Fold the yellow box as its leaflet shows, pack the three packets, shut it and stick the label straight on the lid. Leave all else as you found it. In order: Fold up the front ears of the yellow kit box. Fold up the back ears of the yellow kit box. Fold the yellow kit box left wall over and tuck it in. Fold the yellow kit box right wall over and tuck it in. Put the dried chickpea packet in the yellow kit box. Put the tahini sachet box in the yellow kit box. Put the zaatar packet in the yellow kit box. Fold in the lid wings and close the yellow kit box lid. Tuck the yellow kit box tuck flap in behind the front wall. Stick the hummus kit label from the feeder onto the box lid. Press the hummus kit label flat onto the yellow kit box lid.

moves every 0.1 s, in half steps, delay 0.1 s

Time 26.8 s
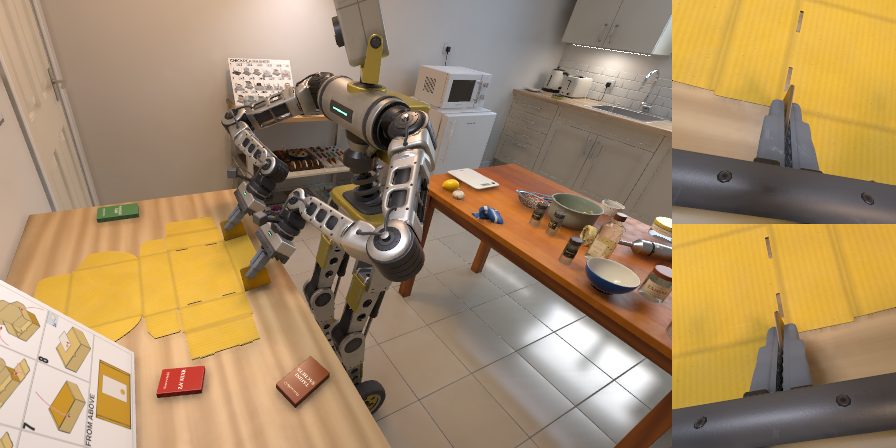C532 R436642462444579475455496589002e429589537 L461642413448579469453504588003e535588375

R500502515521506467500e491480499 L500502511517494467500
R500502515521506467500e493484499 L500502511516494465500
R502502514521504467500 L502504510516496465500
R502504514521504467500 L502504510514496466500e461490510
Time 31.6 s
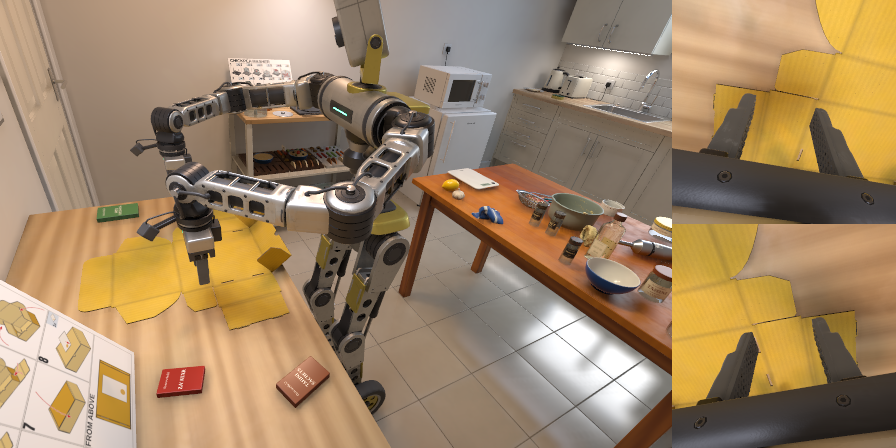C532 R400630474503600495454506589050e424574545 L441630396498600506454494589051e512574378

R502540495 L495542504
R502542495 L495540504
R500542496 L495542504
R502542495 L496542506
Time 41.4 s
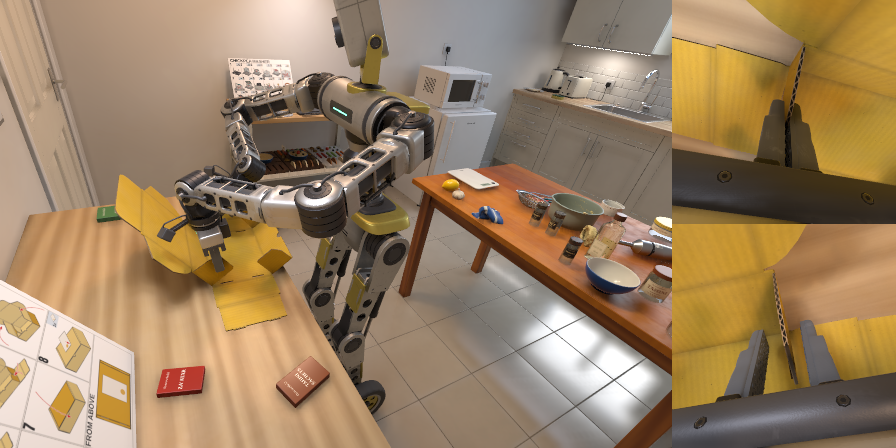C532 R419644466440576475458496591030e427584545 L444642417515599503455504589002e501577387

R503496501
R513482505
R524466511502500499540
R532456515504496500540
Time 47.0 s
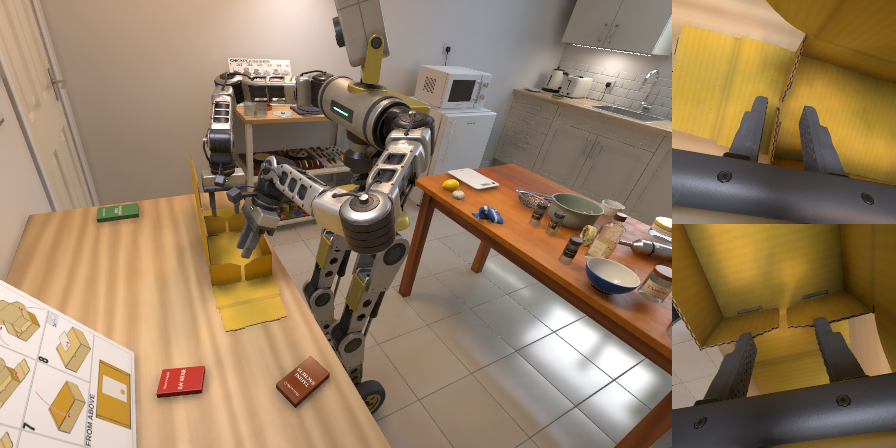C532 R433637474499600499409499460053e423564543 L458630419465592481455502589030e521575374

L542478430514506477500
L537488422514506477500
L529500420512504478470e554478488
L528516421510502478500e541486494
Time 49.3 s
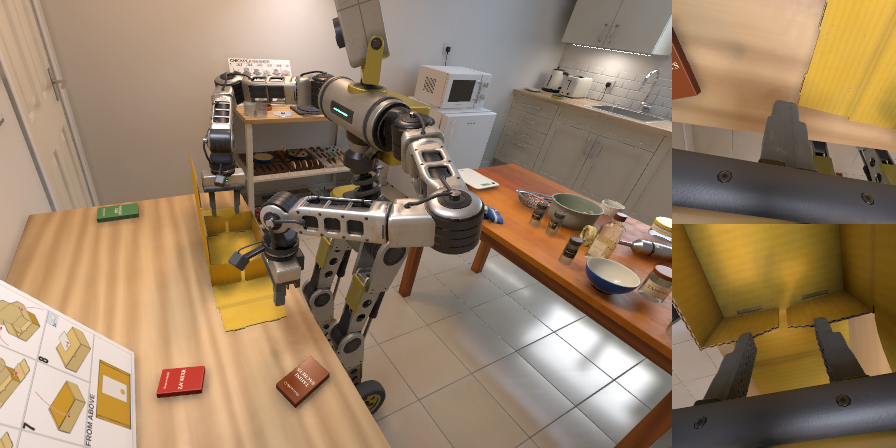C532 R433637474499600499408499460053e423565543 L483636385500600500459500591000e551567367

L457562481
L467556488
L480546498500500500500
L487532505
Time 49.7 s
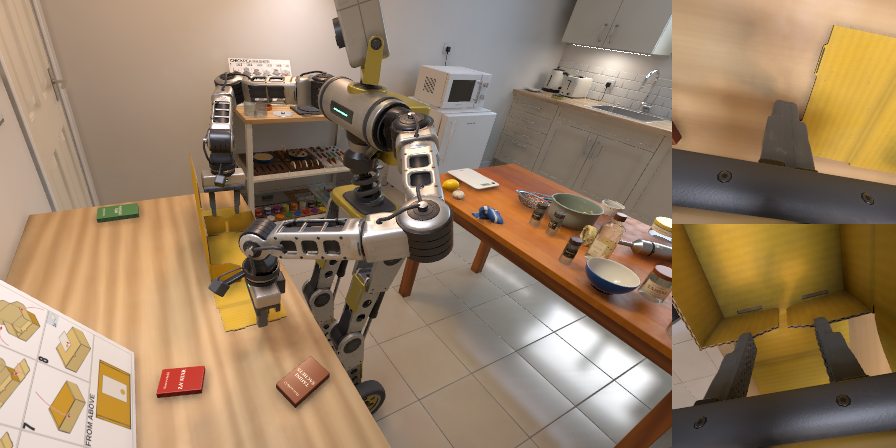C532 R433637474499600499408499460053e423565543 L475649382500600500459500591000e542573368

L489520511
L489512515
L489504515
L492502512
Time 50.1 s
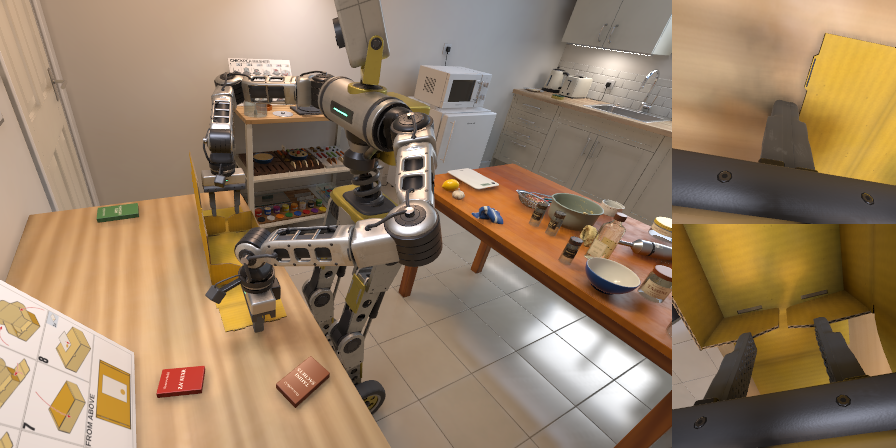C532 R433637474499600499408499460053e423565543 L472654384500600500459500591000e538576370

hold
hold
L496500506516500506500
L496498506530500514500
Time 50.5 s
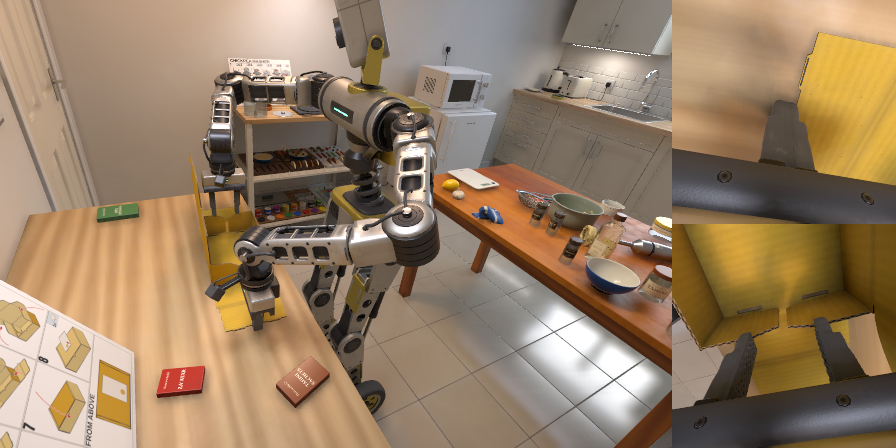C532 R433637474499600499409499460053e423565543 L472654385500600499459501591000e538576370

L496498506534500518500
L495496504531498522500e540492496
L496496506528498525500
L496494506524496527500
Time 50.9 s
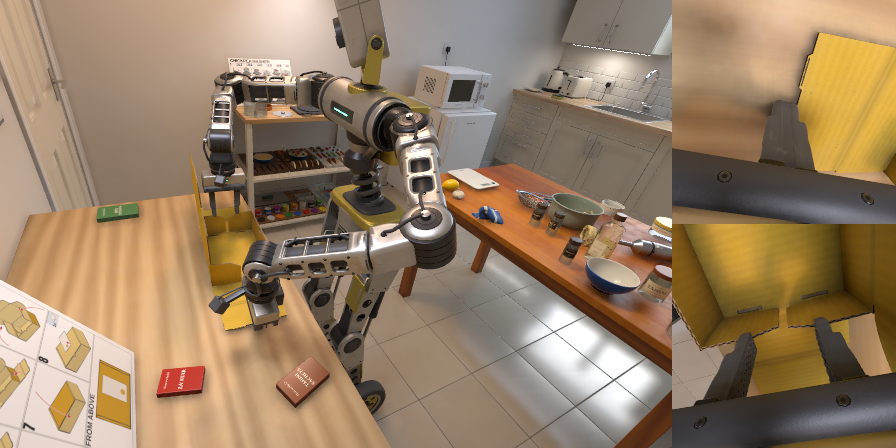C532 R433637474499600499408499460053e423564543 L472653385485596523460473588000e548575369

L494494507525494529500
L494492507525492529500
L493492509522492527500
L492492512521490528500
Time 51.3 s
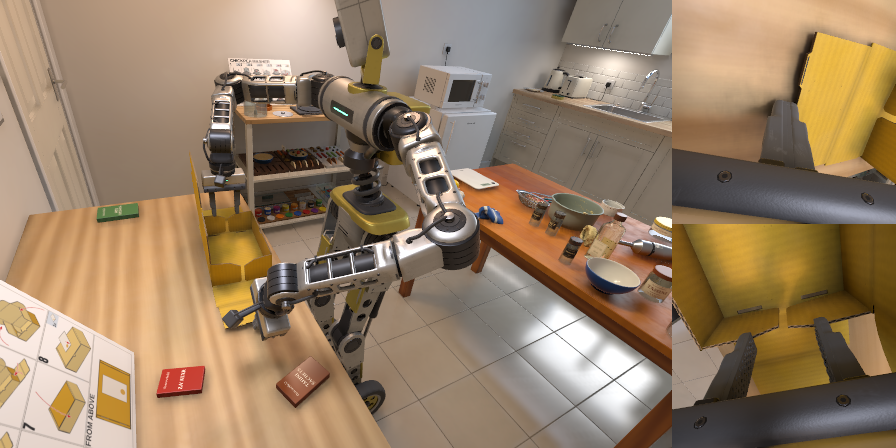C532 R433637474499600499409499460053e423564543 L472652385467587537464452580000e556575369

L489488520516490523500
L485484530511492517500
L478478540508496510500
L475472534507500506515
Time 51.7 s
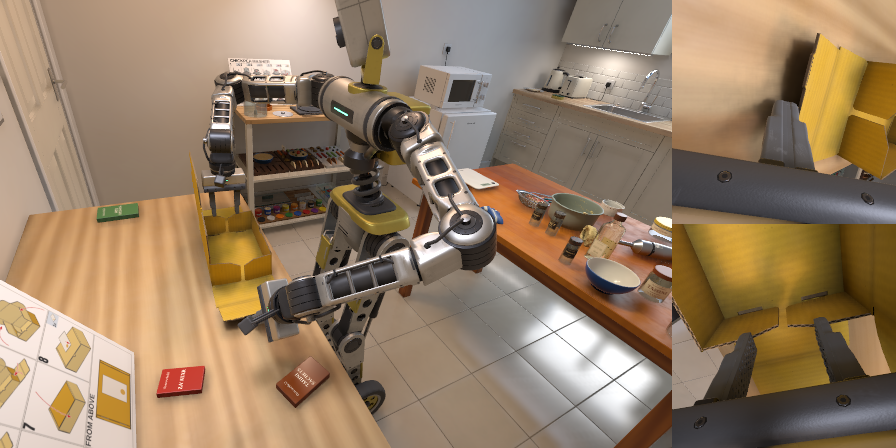C532 R433637473499600499409499460053e423564543 L471650388450575543468438572000e562575370

L475458523506500504500
L476448521505500502518
L471446523505500502500
L464450533505500502512
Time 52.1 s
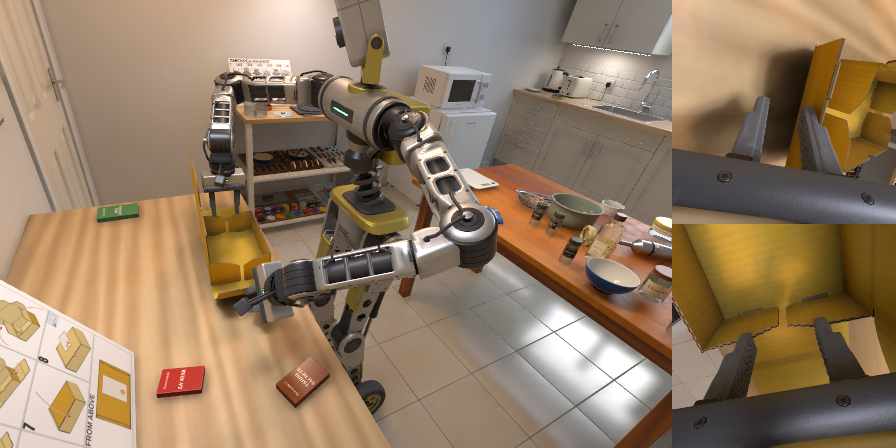C532 R433637473499600499408499460054e423564543 L467641393448572546469434569030e562574369

L460462543505500502500
L459478552503500503510
L459492556e460506497
L461502557500500500511
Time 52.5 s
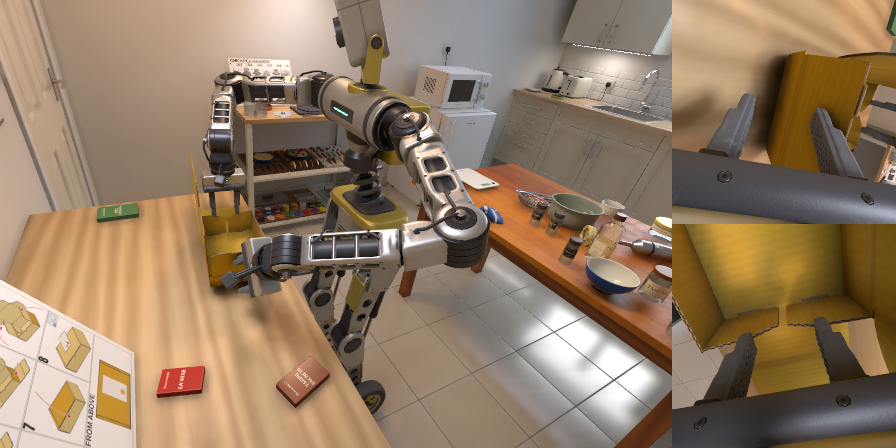C532 R433637473499600499408499460053e423564543 L459632403447570548471431567052e557574369

L464506559497498497500
L466508558494498496510
L471512549490500496500
L475512539487500495500
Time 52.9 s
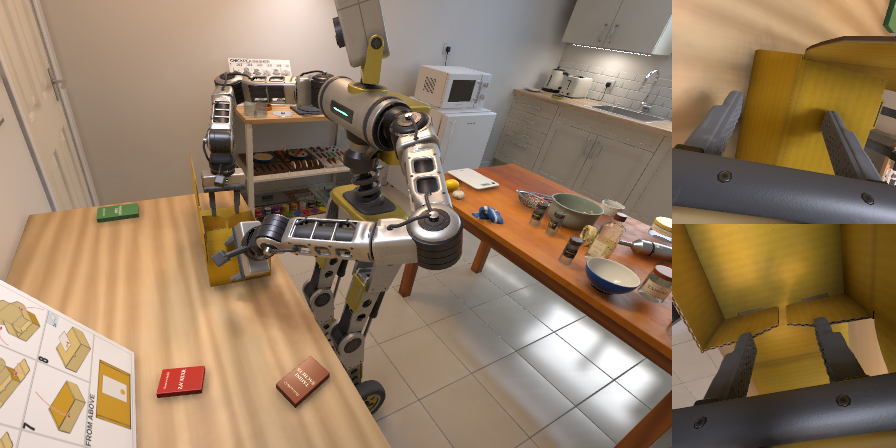C532 R433637474499600499408499460053e423564543 L451633416447571546469433568072e546576369

L486512523
hold
L500504500499500498500
hold
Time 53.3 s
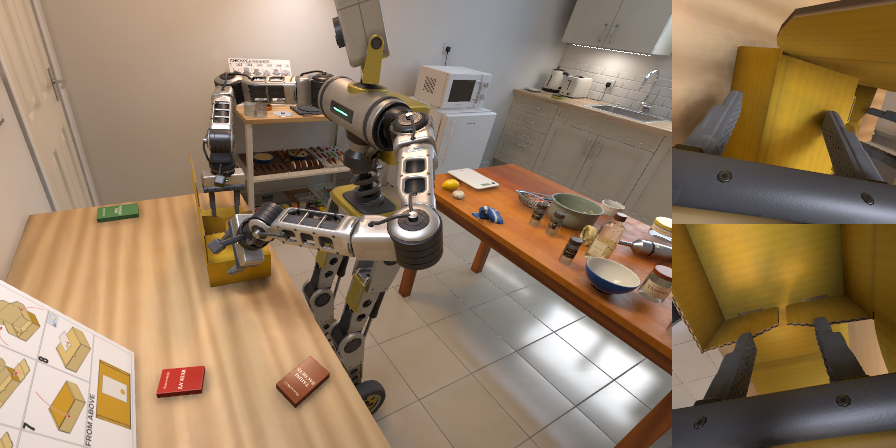C532 R433637473499600499408499460053e423564543 L448635421449575542468438572073e540577370

hold
L496512502483498496494
L493520505469496493489
L491524504462494492500
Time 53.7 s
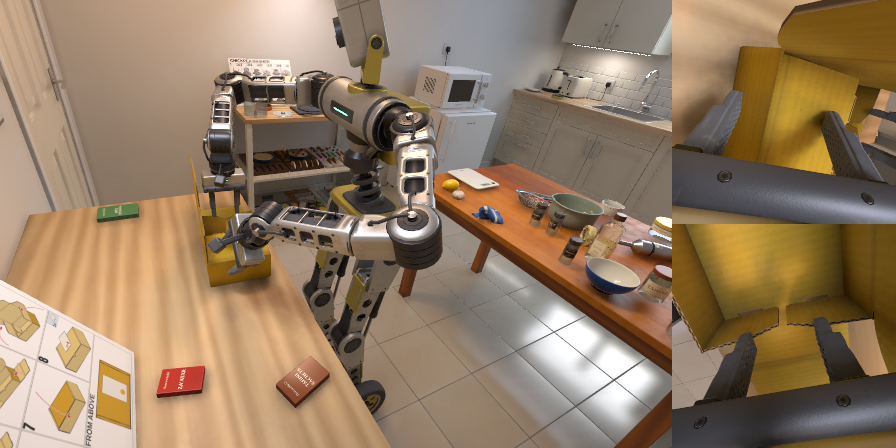C532 R433637473499600499408499460053e423564543 L448635421450578538467442574068e539577370

L491526499462494492484
L492526497463496494500
L493526494463498494491
L494528492464498496500e455506517
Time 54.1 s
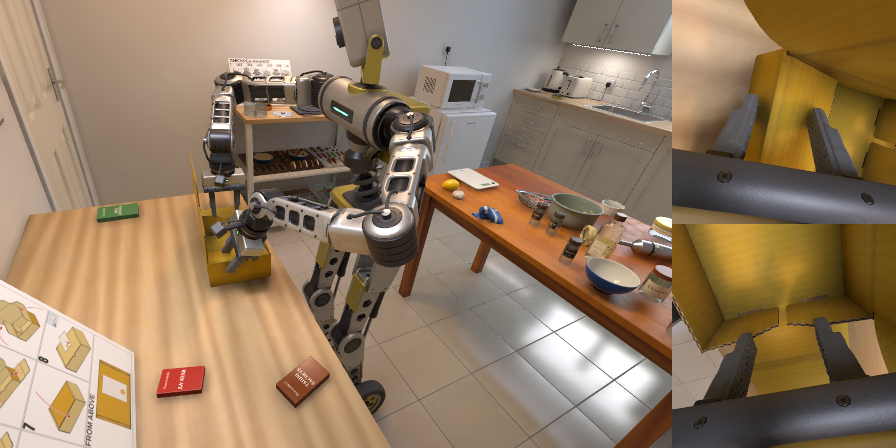C532 R433637473499600499408499460053e423564543 L447640422453587513462467586046e530579372

L496532491464498496496
L499530487463498494500
L499526487462498492500
L500522489463500489500
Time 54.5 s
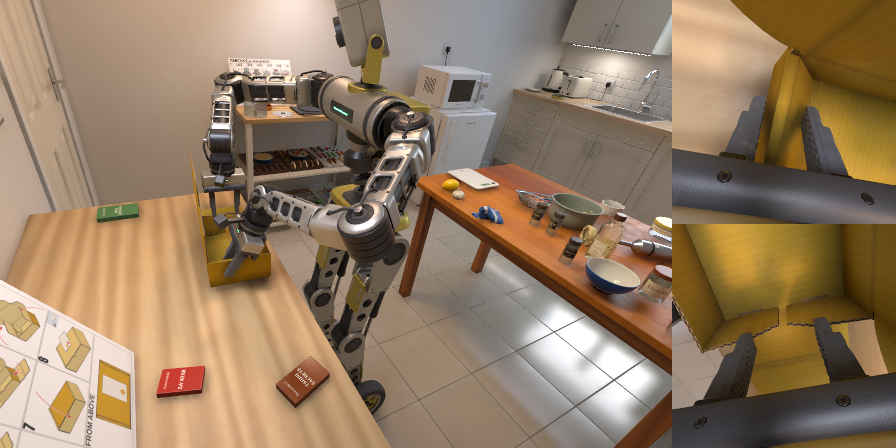C532 R433637473499600499408499460053e423564543 L447646420456588484459497591034e517582378

L501516491468500490500
L502510490485500495500
L504508488503500501490
L504508488512498504500
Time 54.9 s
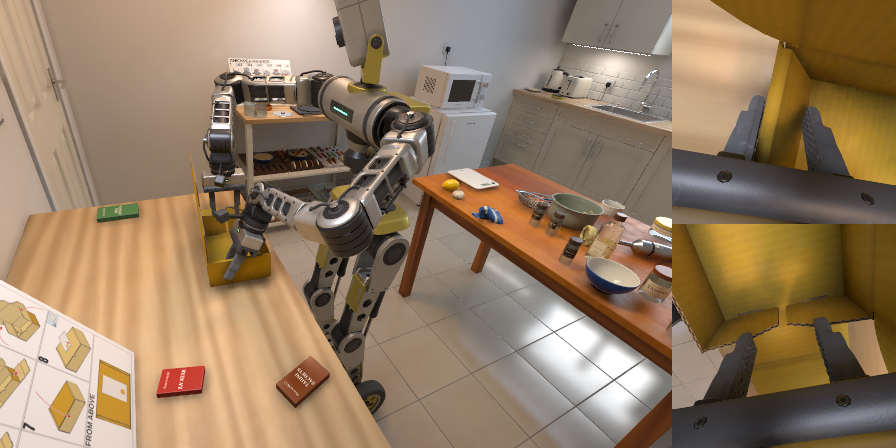C532 R433637473499600498408499460053e423564543 L447648419459586469460514591035e513583381

L505506485515498505490
L504506488512498504490
L502506488510498504490
L502506490507498501491
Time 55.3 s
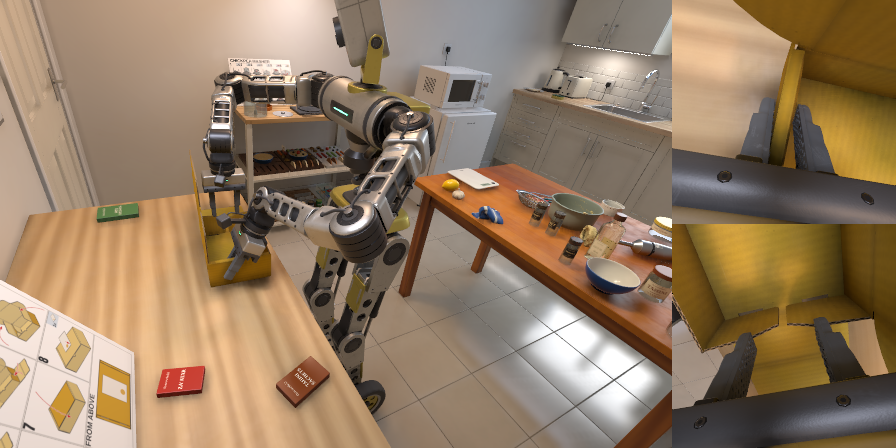C532 R433637473499600498409499460053e423564543 L447648418454586479460501592018e519583378

hold
hold
hold
hold
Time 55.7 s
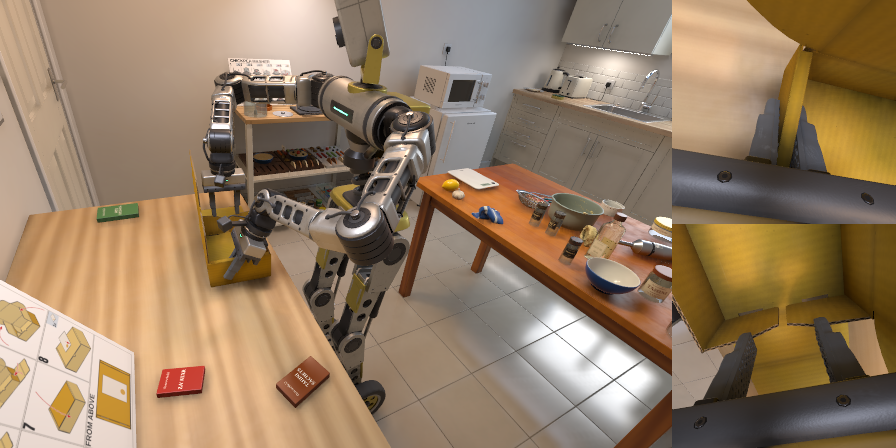C532 R433637473499600498409499460053e423564543 L447648418453586482460497592011e521583377

L501506493499498498496
hold
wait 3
L501518493499498498500
L502530490497498497500e495504504
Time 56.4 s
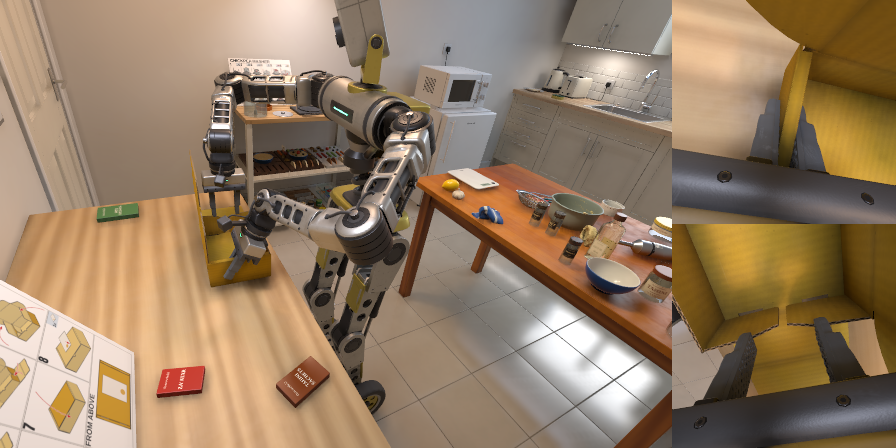C532 R433637473499600498409499460053e423564543 L447648418453586481460498592010e520583377

L502538490
L502544490
L503548492
L503548492
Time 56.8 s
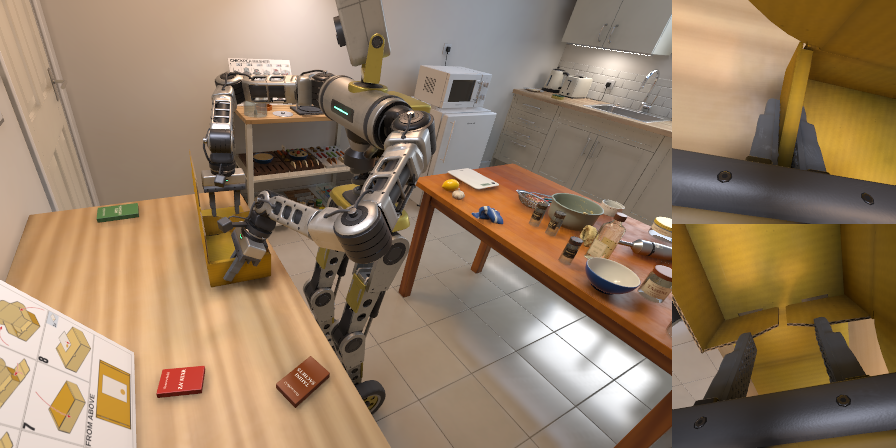C532 R433637473499600498408499460054e423564543 L447649418453586480460500592010e520583377

L503540492
hold
hold
R502500506 L505528491
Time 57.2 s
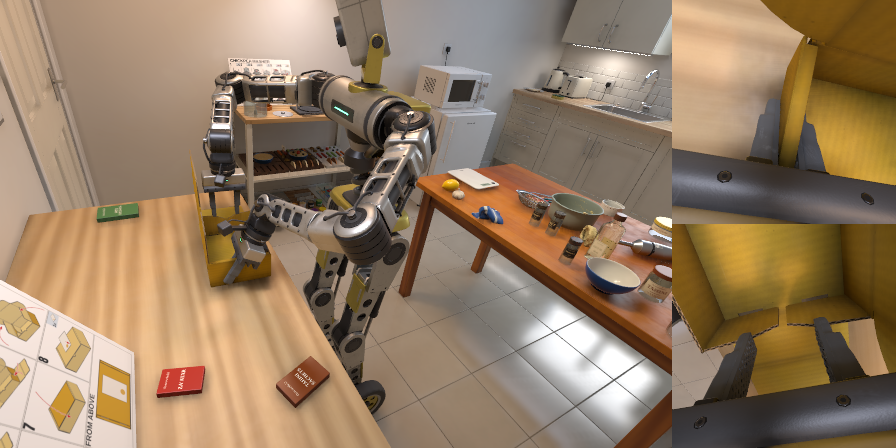C532 R433637473499600498408499460053e423564543 L447651418453586480460500592010e520584378

R501478508504500498460 L505520491
R497458508502504499460
R492448512501510502463
R488464522500530500500e502476530
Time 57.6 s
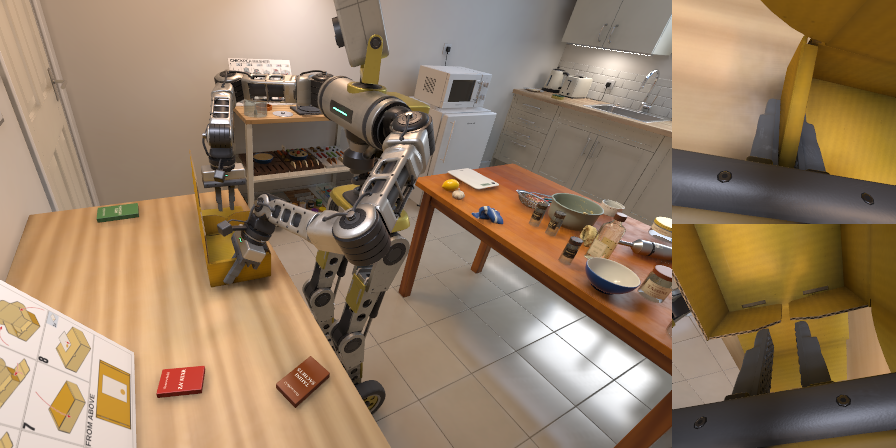C532 R433633475500600500408500461014e423562545 L447651418453586480460500592009e520584378

R482484534500550500500e504484535
R478496542502558499500
R477502544502560499500
R478504546500560500500
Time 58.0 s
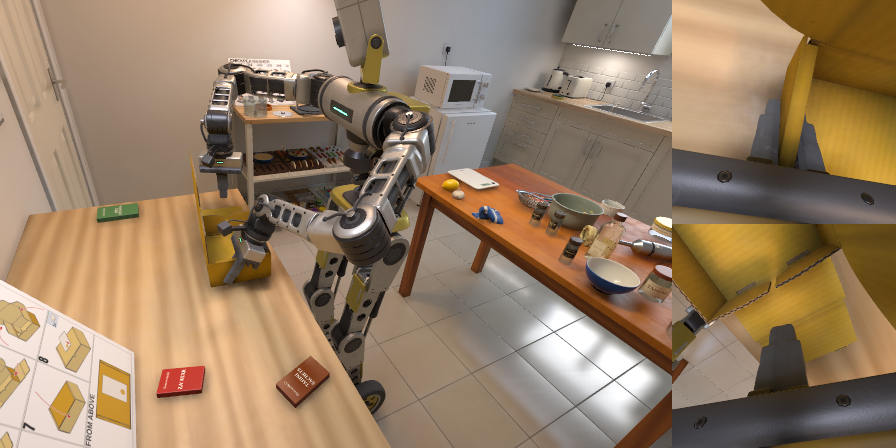C532 R429627482500600500400500493000e423559553 L447651418453586480460499592009e520584378

R481506547500560500500
R484508550500560500500
R488512555500558500500
R497516560500558500500
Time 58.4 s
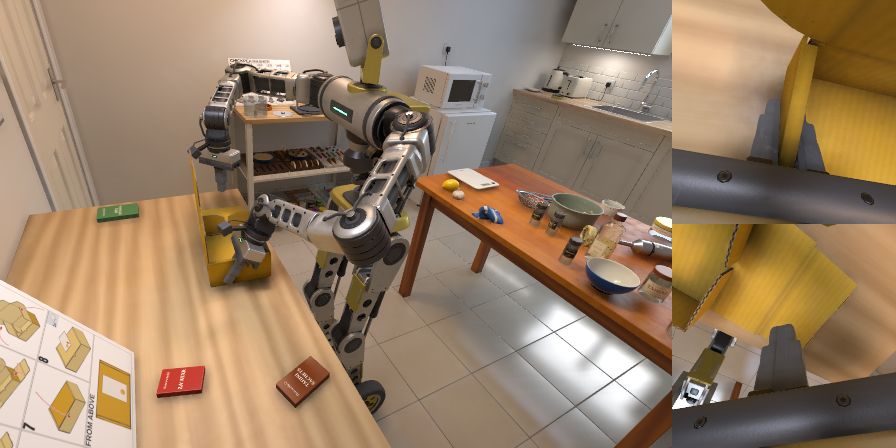C532 R425628493500600500408500538000e426560564 L447651418453586480460499592009e520584378

R500520563500560500500e527500560
R503520564502560499500
R502518562502558499500
R503516553500550500500
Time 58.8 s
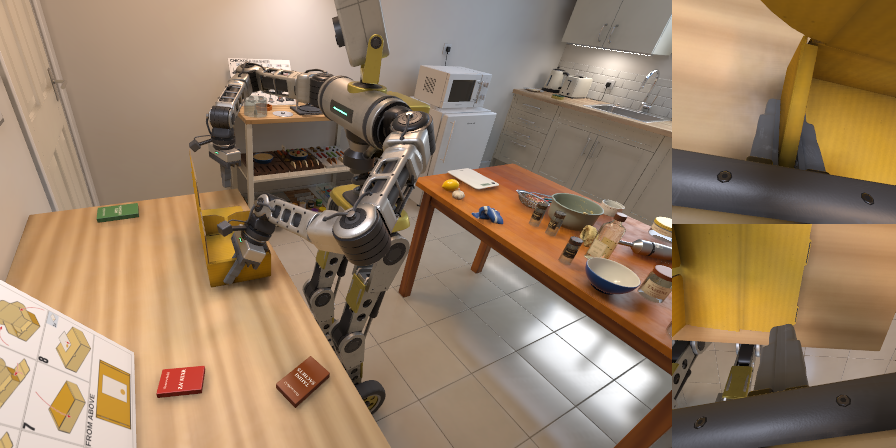C532 R425632507499600500434500575000e433560577 L447651418453586480460500592009e520584378

R500512541500540500500
R500508522502522499500
R498504505
R497502499500500500500
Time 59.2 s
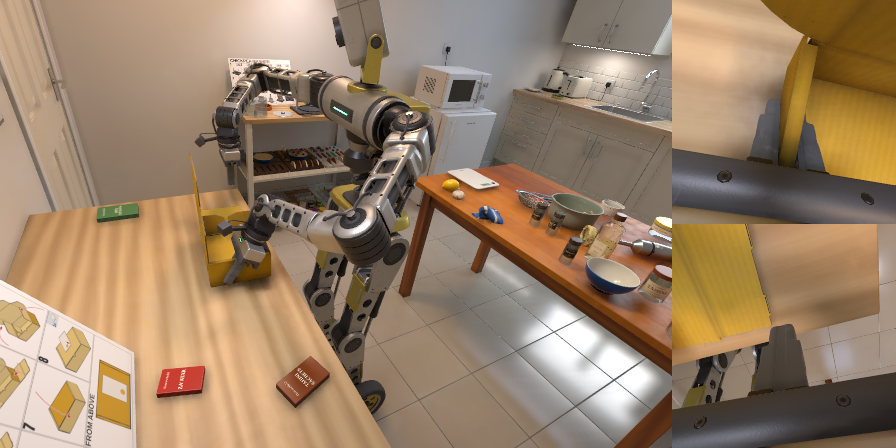C532 R426634517500600500459500591000e438561585 L447651418453586480460500592009e520584378

R499500498
R499500498
hold
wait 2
R497502497
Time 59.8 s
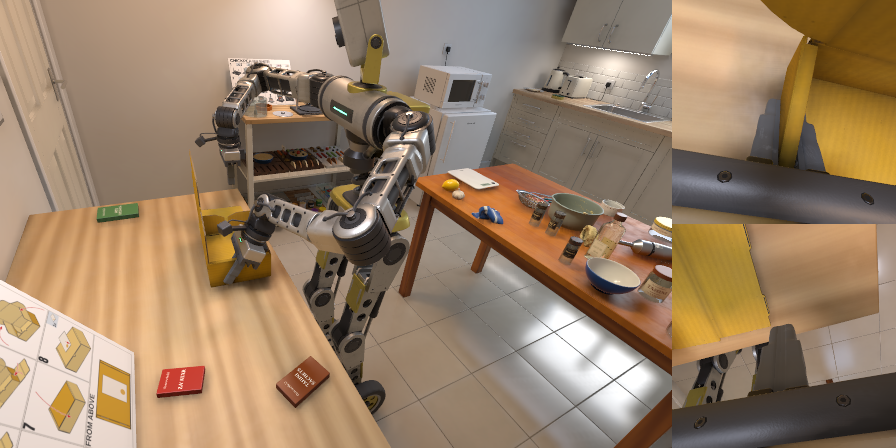C532 R426634517500600500459500591000e438561586 L447651418453586480460500592009e520584378

hold
hold
hold
R484522492
R468544485
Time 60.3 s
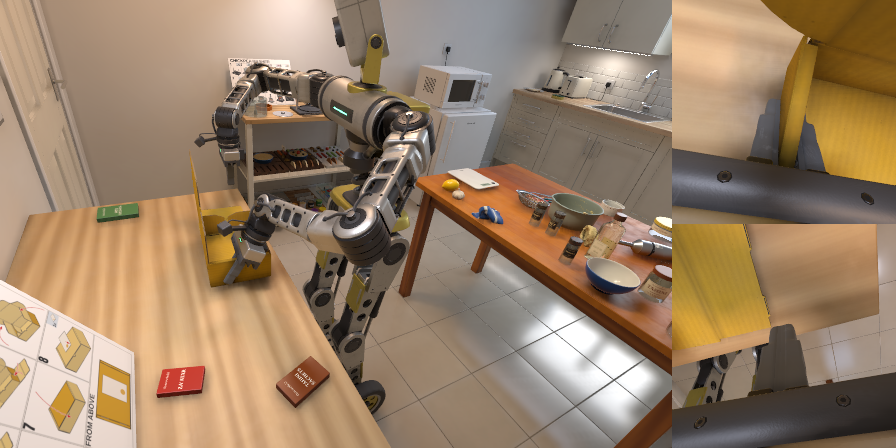C532 R426634517500600500459500591000e438561585 L447651418453586480460500592009e520584378

R460560482
R459564480
R471556484
R486544487e488514477
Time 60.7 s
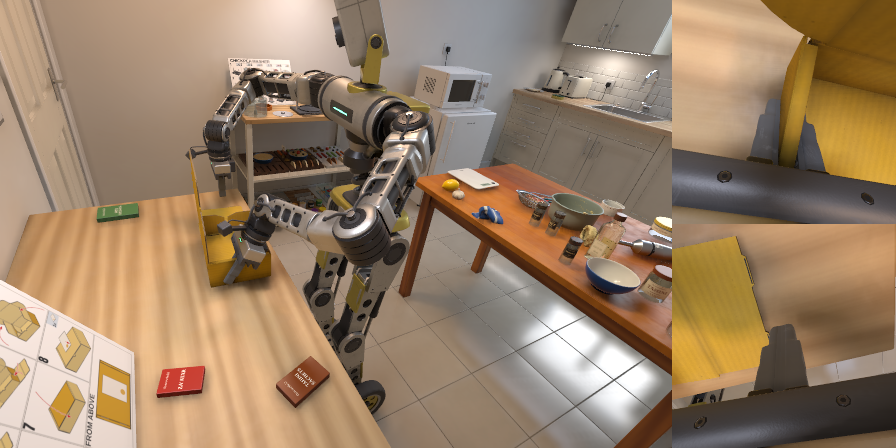C532 R418646513500600500459500591000e434566579 L447651418453586480460500592009e520584378

R496532486500502500500e489506479
R501520482
R505510481
R506504482
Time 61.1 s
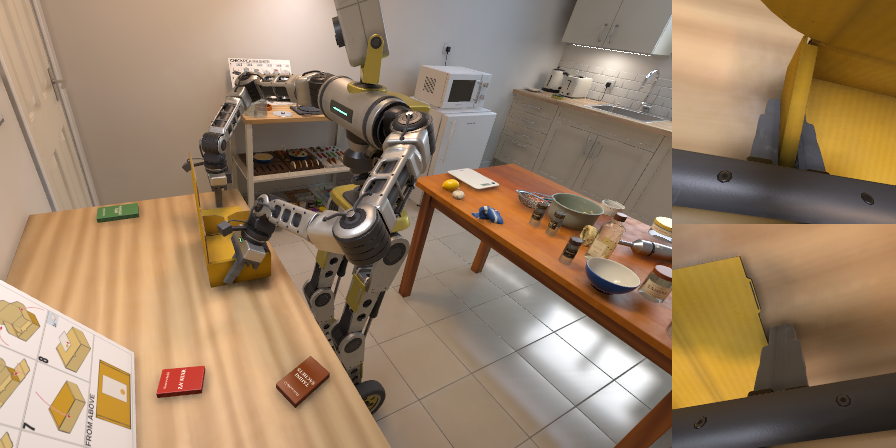C532 R416654510500600500460500592000e431568574 L447651418453586480460500592009e520584378

R505502485
hold
hold
R503500492484498492500
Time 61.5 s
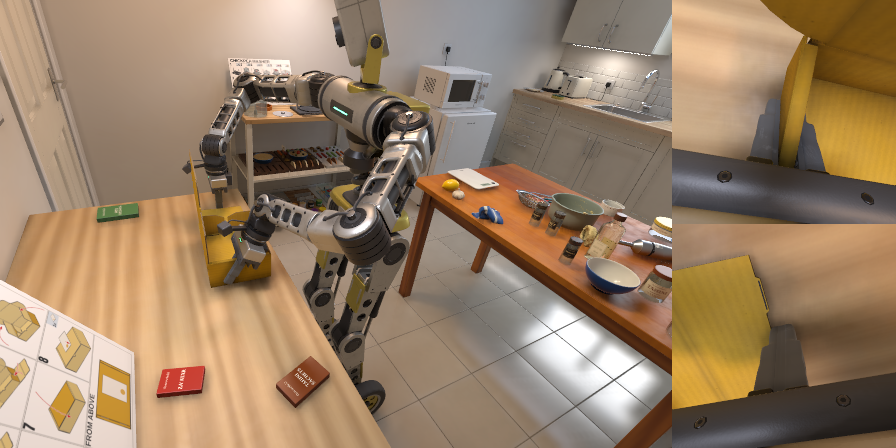C532 R417654509499600501460499592000e431569572 L447651417453586480460500592009e520584378

R503498492469498487500
R502496495464500487500 L503518497
R502496495464502491500
R502496495464504496500
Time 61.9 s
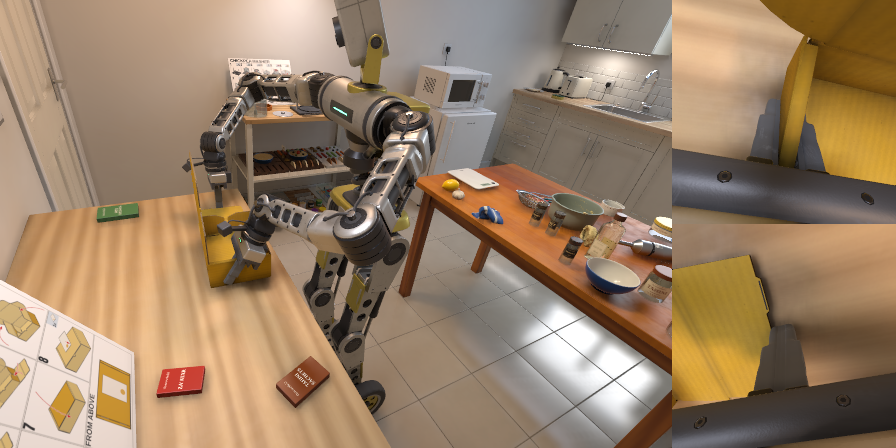C532 R417654509506598484460517590000e435569579 L447651417454586480460500592009e520584378

R502494495462504498500
R502492495463504500500
R501492493464506502500
R503494492464510502500
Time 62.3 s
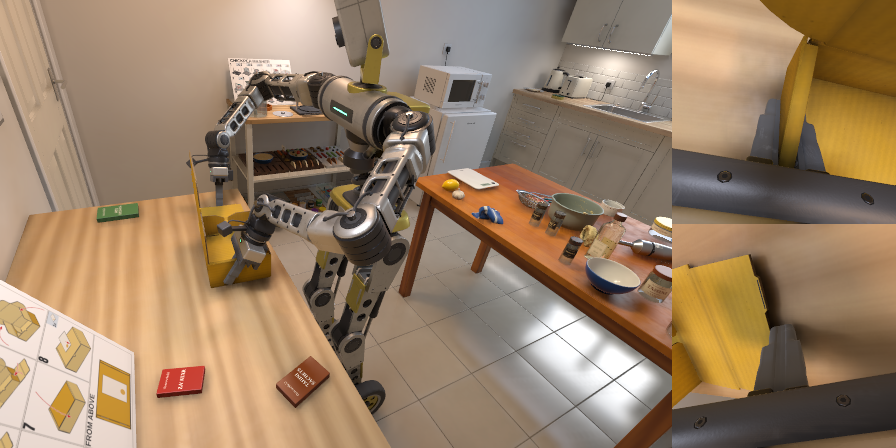C532 R417652508506590457463542583000e442569589 L447651417454586480460500592009e520584378

R504492490467510503500
R506490484476508504500
R509486475482508503500
R513480464487504501500
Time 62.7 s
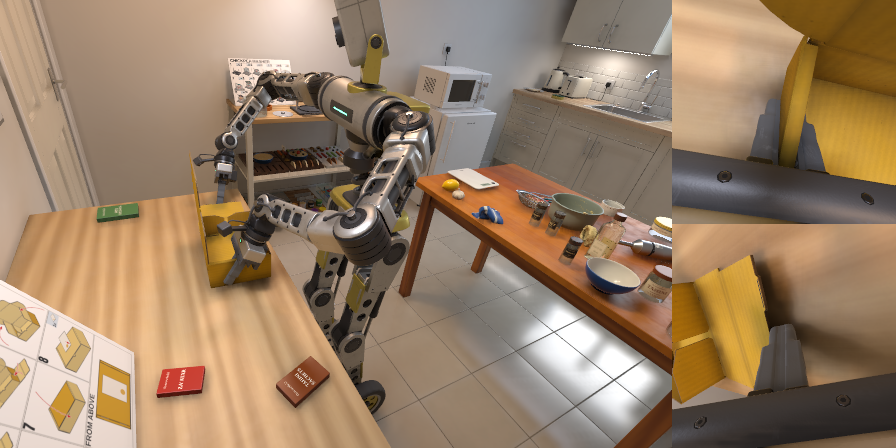C532 R418651507500577437468560573000e447568594 L447651417454586479460500591009e520584378

R512472460493500499515
R505458465495500498500
R500448470495500498524
R498448464495500498500
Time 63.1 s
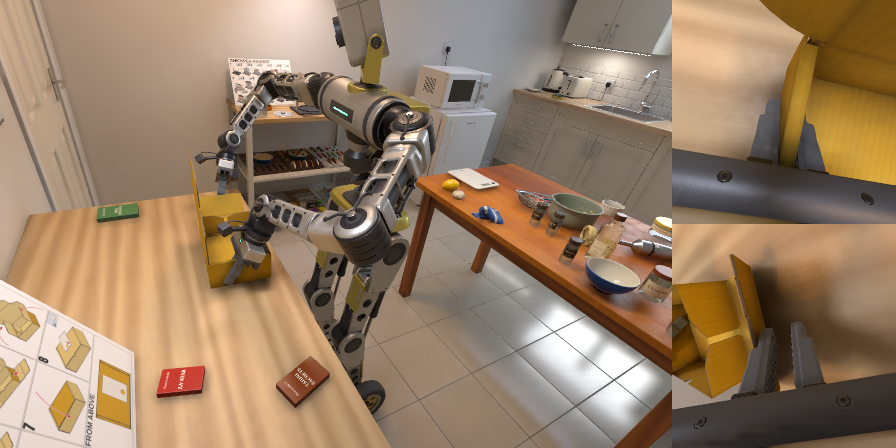C532 R420644500498573431469565569015e447568594 L447651417454586479459500591009e520584378

R501450452495500498512
R505464439495500498500
R510478435497500497510e466500465
R515492433e463504459
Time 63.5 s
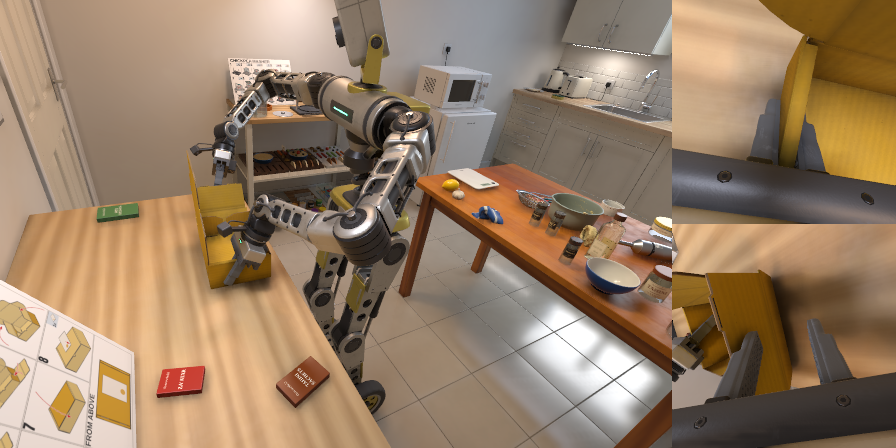C532 R421633490500570429470568567042e444567592 L447651416454586479458501591009e520584378

R517500432501500502510e464510456
R520506435503500503500
R521508437507500501511
R519514447510502504500
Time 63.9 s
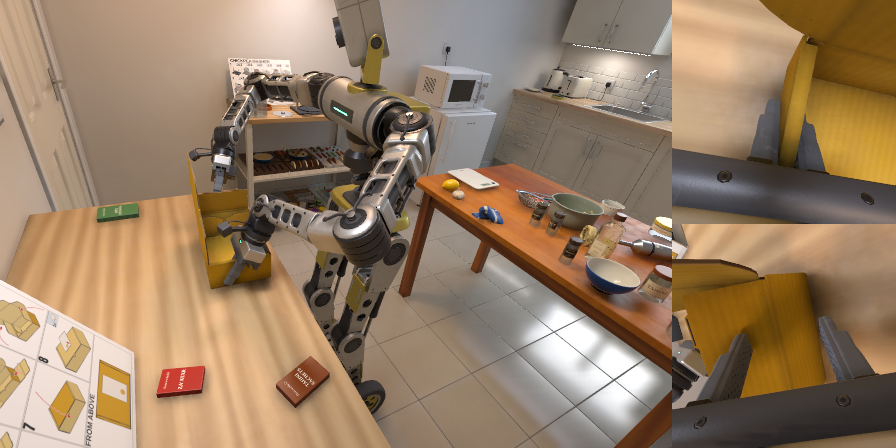C532 R425632476499570429470568567062e436569582 L447651416454586478458501591009e520584378

R513514458511502506500
R507510475508500503500
R501506491504500500500
hold
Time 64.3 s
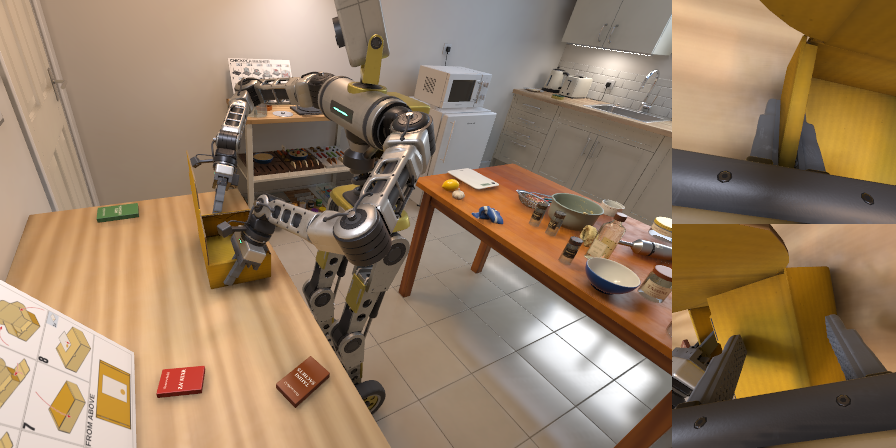C532 R428634467497575434468562572073e431572572 L447651416454586479458500591009e520584378

L501518502502502499500
hold
R497504499503500501494
R499512492513502510500
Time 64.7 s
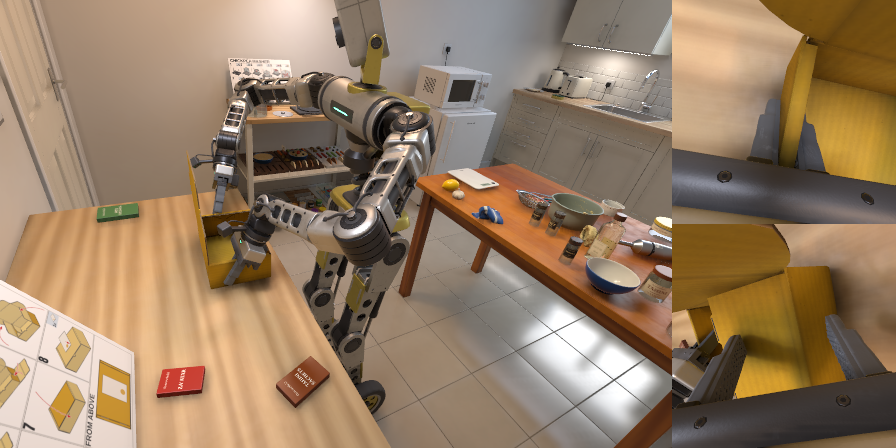C532 R428635467497575434468562572073e431572572 L447651416454586478458501591009e520584378

R501520487526506520495
R500524485529506523500
R497526488529506523484
R493526494530504524500e483504433
